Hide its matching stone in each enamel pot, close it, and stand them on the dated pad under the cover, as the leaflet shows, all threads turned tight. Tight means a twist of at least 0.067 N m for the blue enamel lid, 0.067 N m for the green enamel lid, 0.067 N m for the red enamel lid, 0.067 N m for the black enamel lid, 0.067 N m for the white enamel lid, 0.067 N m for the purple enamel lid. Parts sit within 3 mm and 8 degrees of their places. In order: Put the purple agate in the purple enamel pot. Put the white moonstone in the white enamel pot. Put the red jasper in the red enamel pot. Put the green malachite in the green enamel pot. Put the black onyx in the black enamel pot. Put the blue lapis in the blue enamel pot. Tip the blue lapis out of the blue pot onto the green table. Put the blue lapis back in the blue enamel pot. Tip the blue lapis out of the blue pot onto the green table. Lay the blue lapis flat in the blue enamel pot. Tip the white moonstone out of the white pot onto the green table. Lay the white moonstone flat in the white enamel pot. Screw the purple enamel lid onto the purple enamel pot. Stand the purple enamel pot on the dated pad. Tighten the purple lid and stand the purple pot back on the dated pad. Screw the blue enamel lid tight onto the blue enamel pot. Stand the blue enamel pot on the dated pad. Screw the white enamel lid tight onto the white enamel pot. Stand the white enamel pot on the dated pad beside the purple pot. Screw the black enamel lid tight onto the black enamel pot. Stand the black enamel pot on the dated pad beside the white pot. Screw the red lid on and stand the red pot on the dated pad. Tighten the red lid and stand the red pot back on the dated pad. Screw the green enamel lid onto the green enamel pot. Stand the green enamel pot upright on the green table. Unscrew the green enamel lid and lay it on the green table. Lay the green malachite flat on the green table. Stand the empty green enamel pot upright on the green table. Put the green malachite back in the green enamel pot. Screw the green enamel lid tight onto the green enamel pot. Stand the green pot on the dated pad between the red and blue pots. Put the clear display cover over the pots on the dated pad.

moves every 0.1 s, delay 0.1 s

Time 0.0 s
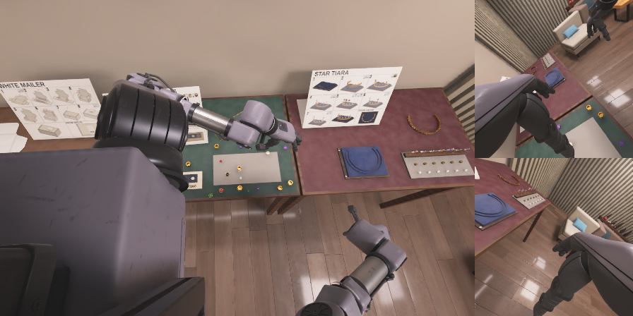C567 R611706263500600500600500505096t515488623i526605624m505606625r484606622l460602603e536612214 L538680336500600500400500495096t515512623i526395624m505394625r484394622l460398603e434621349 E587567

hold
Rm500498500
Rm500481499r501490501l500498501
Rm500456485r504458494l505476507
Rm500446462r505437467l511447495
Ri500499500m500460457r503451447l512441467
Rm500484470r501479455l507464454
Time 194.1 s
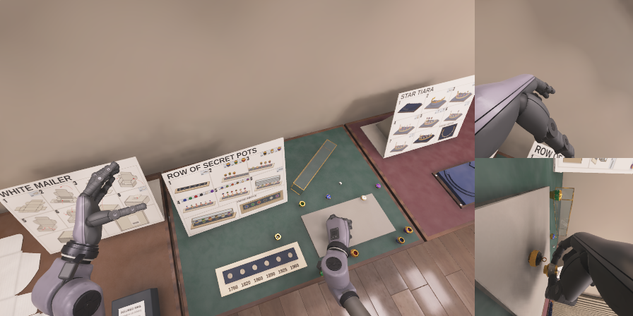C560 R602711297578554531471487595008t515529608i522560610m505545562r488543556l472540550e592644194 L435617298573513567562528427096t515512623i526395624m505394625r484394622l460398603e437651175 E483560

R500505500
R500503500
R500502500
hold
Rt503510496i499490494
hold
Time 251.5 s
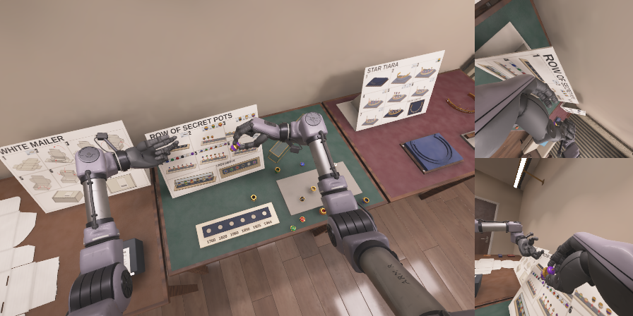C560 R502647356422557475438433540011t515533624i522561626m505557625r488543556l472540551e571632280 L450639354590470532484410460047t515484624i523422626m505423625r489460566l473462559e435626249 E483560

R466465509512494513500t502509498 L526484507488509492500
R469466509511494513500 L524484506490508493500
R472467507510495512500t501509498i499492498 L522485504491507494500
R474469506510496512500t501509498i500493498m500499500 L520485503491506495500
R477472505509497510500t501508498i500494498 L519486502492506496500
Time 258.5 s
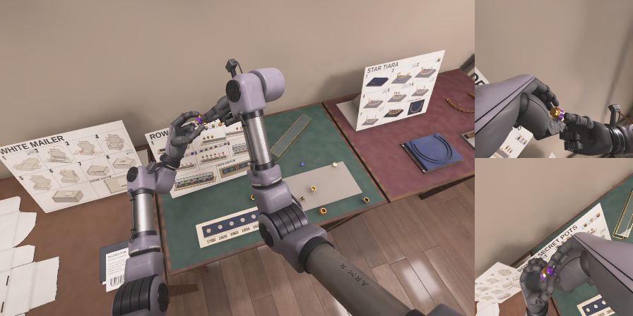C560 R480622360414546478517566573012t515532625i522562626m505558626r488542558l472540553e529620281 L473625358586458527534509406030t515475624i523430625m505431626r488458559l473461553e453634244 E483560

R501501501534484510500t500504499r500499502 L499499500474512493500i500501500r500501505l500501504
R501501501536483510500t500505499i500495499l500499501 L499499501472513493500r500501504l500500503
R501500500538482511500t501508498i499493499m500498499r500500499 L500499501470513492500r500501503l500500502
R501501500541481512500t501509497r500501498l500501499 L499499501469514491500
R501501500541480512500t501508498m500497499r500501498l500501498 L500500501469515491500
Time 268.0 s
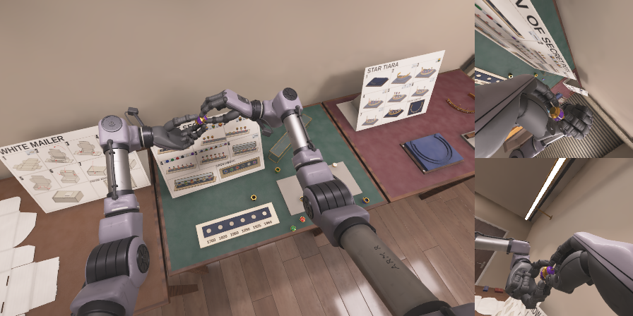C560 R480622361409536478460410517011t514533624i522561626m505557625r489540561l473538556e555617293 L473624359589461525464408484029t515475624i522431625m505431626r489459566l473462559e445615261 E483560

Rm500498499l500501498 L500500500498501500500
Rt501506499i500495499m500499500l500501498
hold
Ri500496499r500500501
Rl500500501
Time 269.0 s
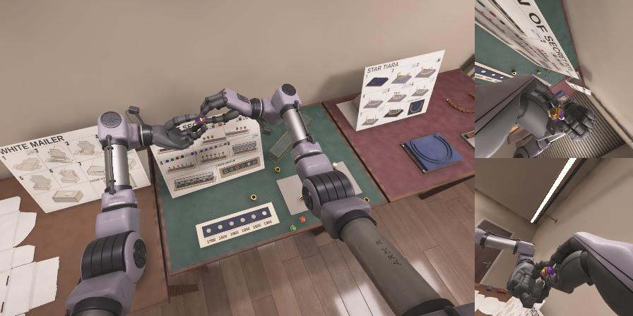C560 R480622361410536477461409512012t515532625i522562626m505558625r489541561l473538555e553612297 L473624359589462525463408488027t515475624i522432625m505432625r489459566l473462559e444612263 E483560

R500500501498499500500t501506499i500495499m500498500r500500501 L500501500502499500500t500496500i500504500m500499500
R500500500498500500500r500501500 L500501500502499501500t500499500i500501500m500499500
R500500500498500500500m500498499r500501499l500500499 L500501500502499501500t501492498i500504499m500505498r500500499
Lt502481494i499508497m500511496r500500497l500500498
R500499501498501500500t501505499i500496499m500500499 L500500500501499500500t503474490i499512496m500513495
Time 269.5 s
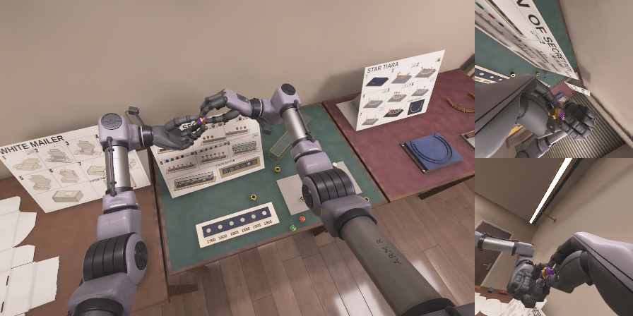C560 R480622361410535474461409515012t515532625i522561626m505557625r488541561l473538556e553611298 L473625359589462525464408485018t515469624i522437625m505437624r489459565l473462559e445613263 E483560

R500499500i500497499 L500500499501499500500t502483495i499508498m500507498r500500497l500500497
R501500499498501499500t501504499m500501501r500500501l500500501 L500500499502499500500r500500497
R500500500497501499500r500499501 L500499500503499501500t501485495l500500498
R500500501494503498500i500498499r500499502l500500502 L500499501505498502500t501487496i499507498r500500497l500500498
R500501500490505497500t501503499m500499499 L500500500507497502500t501490497i500506498m500505498l500500498
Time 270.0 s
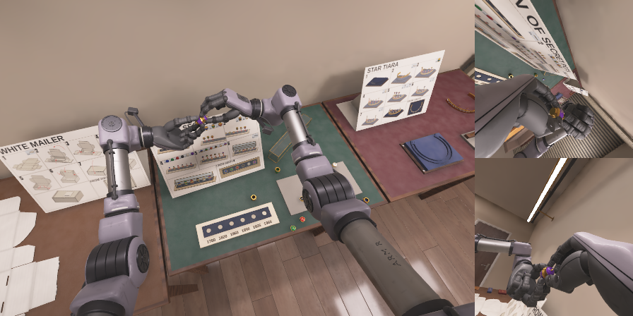C560 R480622361410535475460410519013t515531625i522561626m505558626r489541562l473538556e554613296 L473624359589462525466408481015t515468623i522437625m505438625r489459560l473462555e445615261 E483560

R500501499486507497500 L500500499510495502500t500491497i500505498r500499497l500499498
R500501499483508496500r500500501l500500501 L500500499513493503500t500492497m500504498l500499498
R500500499480510495500t501506499i500496499m500499500 L500500499516492504500t500492498r500499498l500499498
R501500499477512494500t501507498i500495499m500498500r500500499l500500499 L501500499518492505500t501490497m500505498r500499499
R501501499474513493500t501508498r500500497l500500498 L500500499519491505500t501487496i500506498m500506498r500499499l500499499
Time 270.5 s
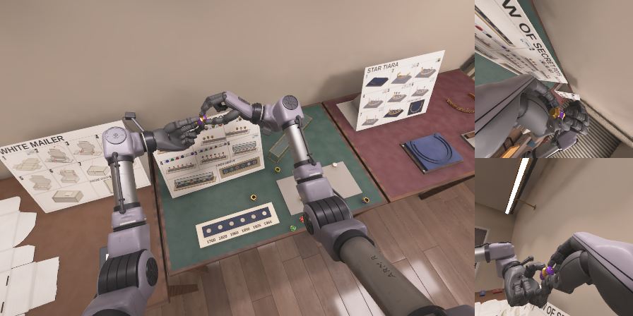C560 R480622361409536477457424549012t515532625i522562626m505557625r489540564l473538558e556626287 L473624359589461526474413458016t515469624i522437624m505438624r488458557l473461552e448623256 E483560

R500500499473513493500m500498499l500500498 L500500500520490505500t501485495i499507498m500507497
R499500499472514493500t501506498r500501498l500500498 L500500500521489505500l500499499
R500500499470515492500t501505499m500499500r500501498l500501498 L500500500523489506500t501484495i499509498m500509497
R500500499468516492500t501503499i500496499m500501500r500501500l500501499 L500501499524488506500
R500500499468516491500t502505499i500496499m500499500r500500501l500500501 L500500499524488506500t502485496m500508497
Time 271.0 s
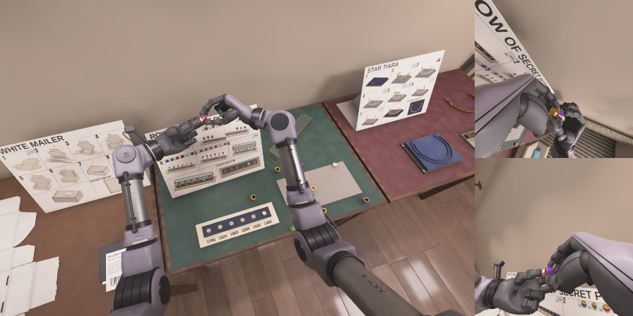C560 R480622361409538481467464587012t514532625i522562626m505557625r488541560l473539554e551636274 L473624359588461527493434425015t515468623i522437625m505438625r488457556l472460551e454631248 E483560

R500500499468515491500 L500500499523488506500t502487496i499508498
R500500500468515491500m500499500 L500500500523489506500t501488496i500507498m500507497
R499499500468515491500 L501501500524489506500t501490497i500505498m500506498
R499499500470514491500t501505499m500501500 L500501500523489506500t501492498i500504499m500505499
R499499500471513491500t501504499i500497499r500500501 L500501500521489506500m500504499
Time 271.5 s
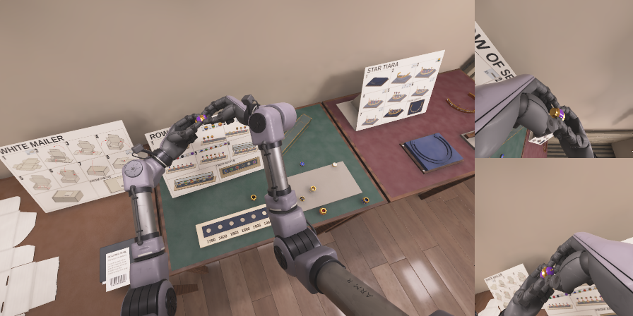C560 R480622361410541484492521597012t515532625i522561626m505556625r488541561l473538556e538634270 L473624358587459528516471406016t515468624i522437625m505438625r488457556l472460551e457636242 E483560

R499499500472513492500l500500501 L500501500520490505500t500493498
R499499500474512492500m500499499r500499502 L500500500519491505500t500494498
R499500499476511493500t501506499 L500501500518492505500t500495499i500504499
R499500499479509494500t502507498i500496499m500498499r500500499 L501501500516493505500m500503499
R499500500481508494500t503508498l500500499 L501500500514494504500
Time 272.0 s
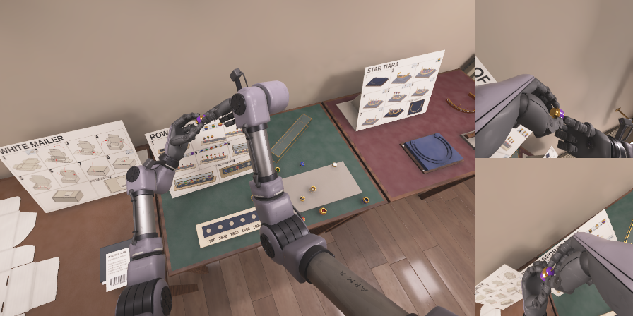C560 R480622360412544484517562577013t514531625i522561626m505557625r489540563l473538556e530626276 L473625358586457528533506406017t515469624i522437625m505438625r488457556l472460551e454635242 E483560

R499499500485506495500t503508498m500497499r500501498l500500498 L501500500511495503500i500503499
R499499500489505497500t503509498i500495498r500501498 L500500500508496502500
R499500500494502498500r500501497l500501498 L500500499505498501500t499496499i500503499r500500501l500500501
Rt503507498 L500500499502499501500m500502499
Rt503508498
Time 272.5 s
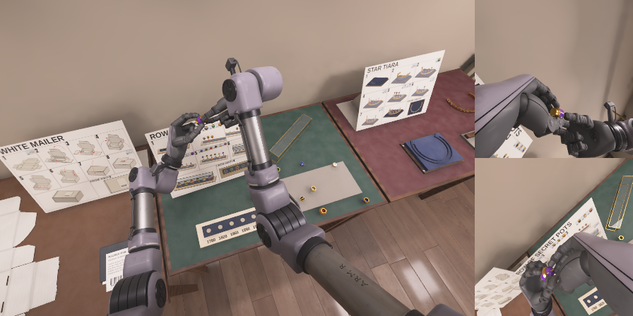C560 R480622360413547482528574561011t514533624i522561625m505557625r488542559l473539554e527620281 L473625358586456528539521411017t516469624i522436625m505438625r488457556l472460551e451632246 E483560

Rt504509497i499494498r500500499l500500499
Rt504510497m500497499l500500498 L501500500t499495499m500503499
Rt504511497i499493498r500501498l500501498 Lt500493498i500504499
Lt501486495i499509497m500507497
Rt503513497i499492498m500497499 Lt503477492i499514496m500511495
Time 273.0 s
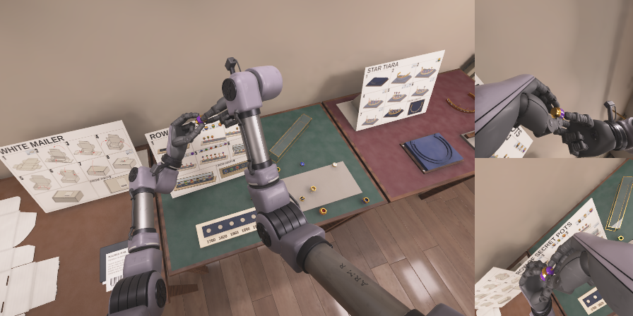C560 R480622360413547482527574561011t515533624i522561625m505556625r488543557l472540552e527619281 L473625358586457528540521411016t514468624i522436625m505438625r488457557l472460552e451632246 E483560

R500500500498501500500 L500500500502499500500t503474490i499516495m500513494
R500500500495503499500t503511497m500498499 L500500500505498501500t504473489i499517494m500515493r500500499
R500500500493504498500t502509498i499493498m500499500r500500499l500500499 L500499500507497502500t504475490l500500499
R499500500492504498500t503507498i500495498m500501500r500499500 L500499500508496502500t503483494i499513496m500510496
R499500500493503498500t501501500i500498500m500502501r500499502l500499501 L500500499507497502500t502486495i499511496m500509496
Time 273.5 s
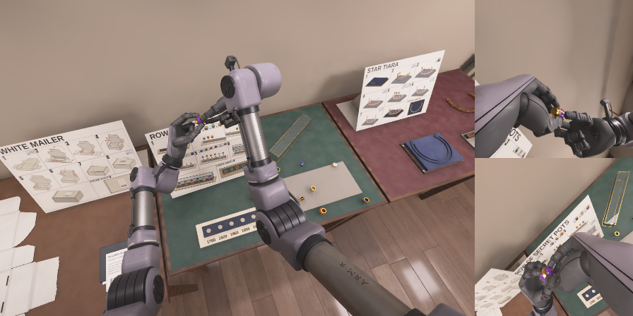C560 R480622360413547482531578555011t514533625i522561626m505556625r488543556l472540551e527618282 L473625358586457528542528414014t514467624i522436625m505439625r488457556l472460551e450631248 E483560

R500501501494502498500r500498505l500498504 L501500500506498502500t502487496i499511497m500508497
Rt502503499i500497499r500499505l500498505 L501499500i499510497m500507497
R500500500m500499499r500499504l500499504
Ri500498499r500500503l500500503 Lt502485495i499511497
Rt503506499 Lt502484495m500508497
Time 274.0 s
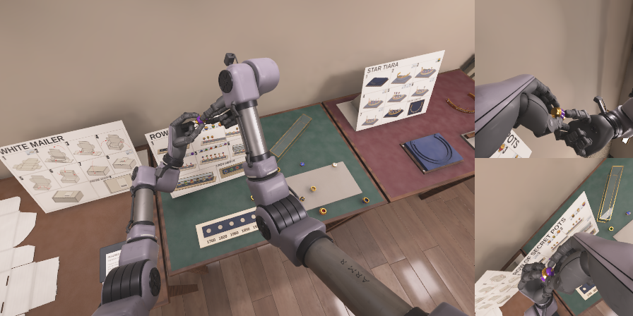C560 R480622360414547481534581549013t513531625i522561625m505557625r489541562l473538556e527616284 L473625358586456527544534417015t515468624i522437625m505439625r488457556l472460551e449628251 E483560

Rt503509498i500496499m500498499r500500499l500500499 L500500500t502487496i499509497m500506497
Rr500500498
Rt503510498i500495499r500500497l500500498 Lt502486495i499510496m500507497
Ri499494498r500500497l500500498 Lt502483494i499512496m500508496
Rt504509498r500501497l500501498 Lt502482494
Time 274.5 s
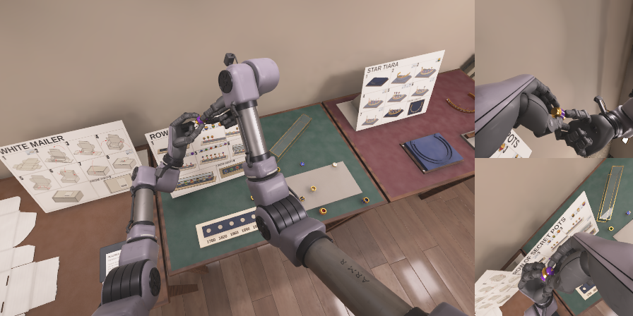C560 R480622360414547481533581549011t514532625i522561626m505556624r489541560l473538555e527616284 L473625358586456527544534417015t515468624i522437625m505439624r488457556l472460551e449628251 E483560

Rt504508498i500495499l500501498 Lt501492498i500505499m500504499
Rt503505499i500497499m500501500r500501500l500501500 Lt500501500i500499500m500499500
Rr500500502l500500501
Rm500501501r500499503l500499502 Lt500501500i500499500m500499500
Ri500495499m500499500 Lt500501500m500499500
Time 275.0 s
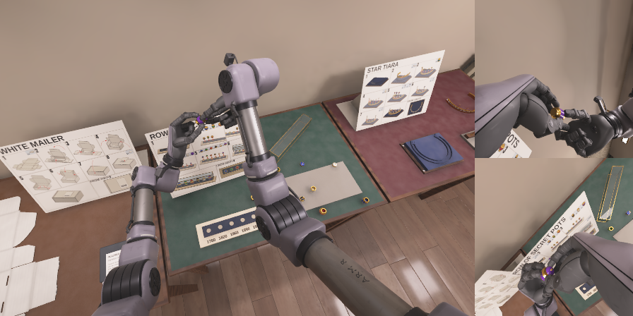C560 R480622360414547481534581549012t515532625i522562626m505557624r488542560l473539554e527616284 L473625358586456527544534417018t515470624i522435625m505438625r488457556l472460551e449628251 E483560

Rt501507499 Lt500502500i500498500m500498500
Rt501506499 Lt500503500i500497500m500497500
Lt500502500i500498500
Rt501504498i500496498m500501500 L500500500500499500500i500500499
Rt501503499i500496499 Li500501500m500499500r500501504l500501503
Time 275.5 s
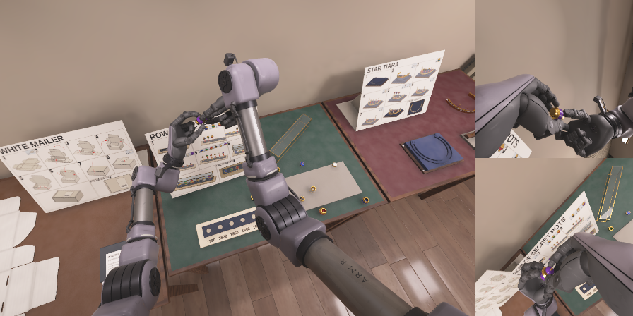C560 R480622360414547481534581549012t515532625i522562626m505556625r489541561l473538555e527616284 L473625358586456527544534417024t515473624i522432625m505434625r488457556l472460551e449628251 E483560

Rt500503499r500500501l500500501 Lt500501500m500499500r500502506l500501504
Rt500506499i500495499m500498500 Lr500502507l500501505
Rt501509498i499493498m500497499r500500499l500501500 Lm500499500r500501505l500501505
Rr500501498l500501498 Li500499500r500500504l500501504
Rt501505499i500495499m500499500r500501498 Lt500502501m500498501l500501503
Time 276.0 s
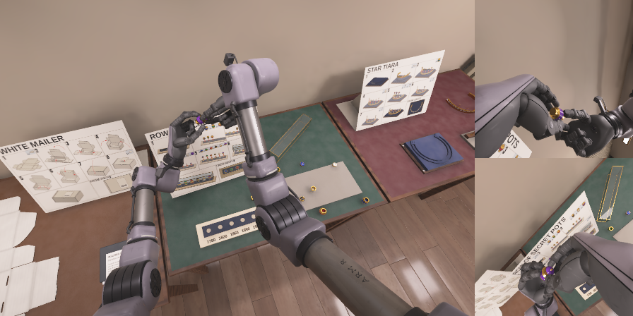C560 R480622360414547481534581549011t515533625i522562626m505556625r489541561l473539556e527616284 L473625358586456528544534417025t515473624i522433625m505433625r489460564l473462557e449628251 E483560

R500500500504498501500t501504499m500501500 L500500500497502499500i500498500
R500500500510496503500t501503499i500496499r500499501l500499501 L500500500492505498500m500498500
R500501500517492505500m500501500 L500500499487507496500
R500502500522489506500t501503499r500499502l500499502 L500500499483508495500
R501501500528487507500r500500502l500500502 L500499500479510494500
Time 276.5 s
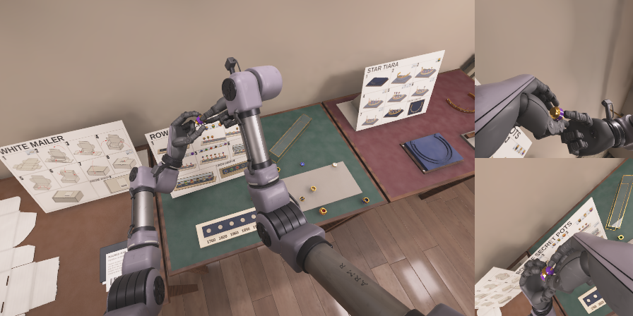C560 R480622360413546482525572564012t515532625i522562626m505557625r489541561l473538555e527619281 L473625358586457527539522410029t515475625i522431625m505431625r489459566l473462559e451631247 E483560

R501501500532485509500t501505499i500495499m500499500l500500501 L500499501475511494500
R501501501535484510500t501506498i500495498m500498499r500501500 L499499501473512493500
R500501501537482511500r500500499l500500499 L499499500471513492500
R500500501539481512500m500499500r500500498l500500498 L499499501469514491500
R500500501541480512500t501509498i499494498m500498499 L499499501467515491500
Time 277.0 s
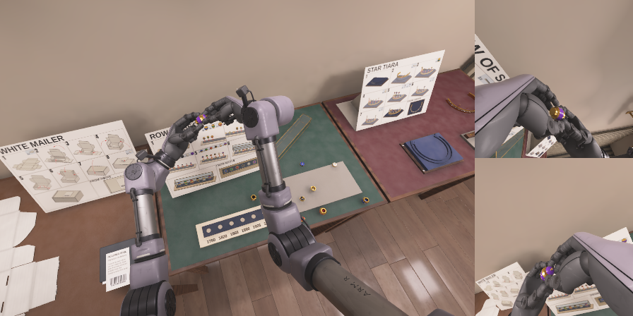C560 R480622360411542483493524597012t515532624i522562626m505556624r489541562l473538556e535631272 L473624358587459528518475405029t515475625i522431625m505431625r489459566l473462559e456636241 E483560

R501501502541481512500t501513497i499492498m500496499r500501498l500501498 L500499501468515491500
R500501502541480512500t501515496i499491497m500495498r500501497l500501498 L499499501468515491500
R500501501541480513500t502513496m500497498l500501498 L499499501468516491500
R501499502540480512500t502509497i499492498m500498499r500501497l500501498 L499499502469515492500
R501499503538482512500t502507498i499493498m500499500 L499499502470515492500
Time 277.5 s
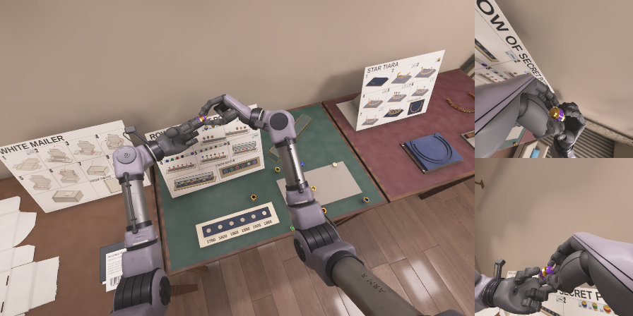C560 R479622361410538480462452579010t515534624i522562626m505555624r488542558l472539553e551635274 L473624358588460527487427433029t515475625i522431625m505431625r489459566l473462559e454632247 E483560

R501498503535483511500i499494498m500500501 L500500501472514493500
R501498502531484510500t501506498m500501500r500500501 L500499501476512494500
R500498501528485508500m500501500l500500501 L500499500479511494500
R500498501524488507500t501505499r500499502l500499501 L500500500482509495500
R500498500519490505500t501508498i499493498m500499500 L500500500486507497500
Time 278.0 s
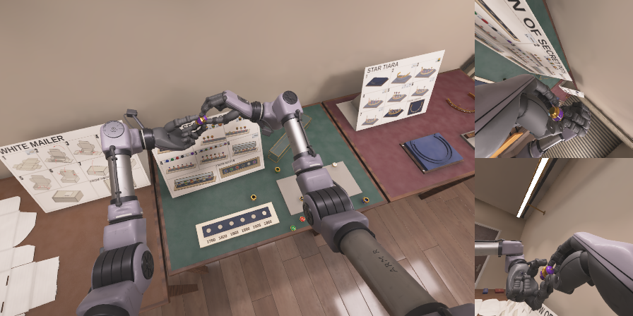C560 R479622362410536476459413527011t515533624i522562626m505556624r488543557l472540552e555621291 L473624359588461525467409476029t515475625i522431625m505431625r489459566l473462559e447619259 E483560

R501499499512493503500t501511497i499491497m500498499r500499500 L500500500491505498500
Rr500501499l500501499
Rt502509498i499493498m500499500r500501498 L500500500499501500500
Rt502507499m500501501
Ri499494499r500499500
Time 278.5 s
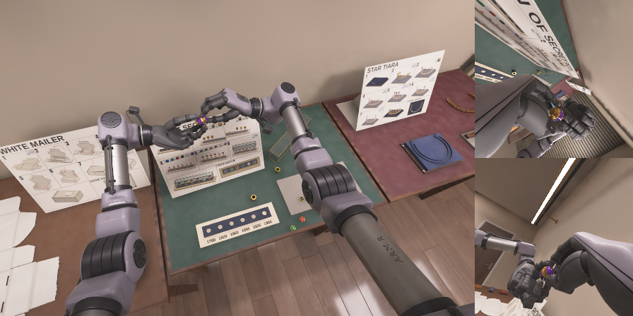C560 R480622361410535474461409512010t514533624i522562626m505555625r488543557l472540552e553608299 L473624359589461525463408488029t515475625i522431625m505430625r489459566l473462559e444612263 E483560

Rt501506498r500499501l500499501
Rt501501499i500498499m500502500r500499503l500499502
Rr500499504l500499504
Rt501503500i500497499m500501500r500499505l500499504
Rt501507498i500496499m500498499
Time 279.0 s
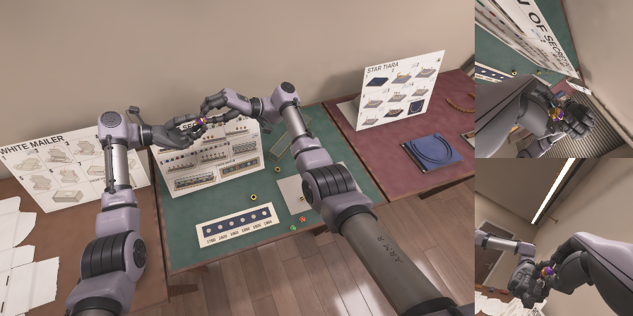C560 R480622361410536474461409512013t515531624i522562625m505558625r488541560l473539555e553608299 L473624359589462525463408488029t515475625i522431625m505430625r489459566l473462559e444612263 E483560

Rt501511497i499494498m500496498r500500501l500499500
Rt501512497i499493498r500500497l500500498
Rt501510497
R500500500500500501500t502509498m500498500l500500498 Lt500495500i500503500m500502500
R500500500499500502500t502508498m500499500r500501497l500501498 L500501500501499500500t500494500i500505500m500505500
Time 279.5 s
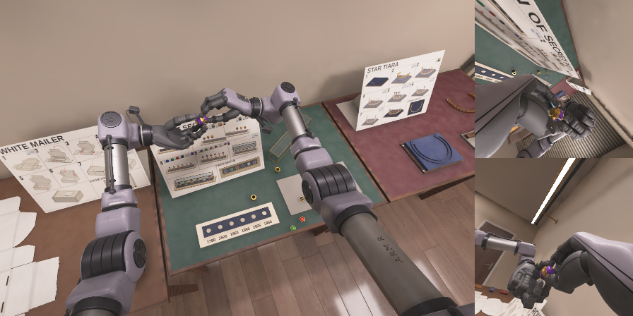C560 R480622361410535474461409512010t514533624i522562626m505555624r489541560l473538555e553608299 L473624359589462525463408488029t515475625i522431625m505431625r489459566l473462559e444612263 E483560

R500500501498500503500l500501498 Li499505500
R500500501498500502500t501507498i500494498 L500501499502499500500i500504500m500505500
R500500501498501501500t501505499i500495499m500501501r500501500 L499501500t501495498i500501499m500500499
R500500500498501500500r500500501l500500501 L500501500502499501500t501490497i500503499m500501499r500500498l500500498
R500501499498501500500r500500502 Lt501490497m500501499r500500497
